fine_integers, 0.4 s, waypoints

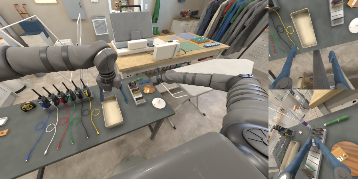R 631 -276 104, 57 66 -50, 39 -75 -54, 8. L 415 -22 232, 0 0 -100, -39 -92 0, 124. Camera 96 -26 628, 65 -23 -72, -33 -94 0
63104,-27568,10358,-22353,-2126,-9429,800,41536,-2235,23250,-30799,6182,2,12400

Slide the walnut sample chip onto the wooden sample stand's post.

66067,-26142,10406,-23228,-8368,-7799,900,41528,-2234,23236,-30810,6187,6,12400
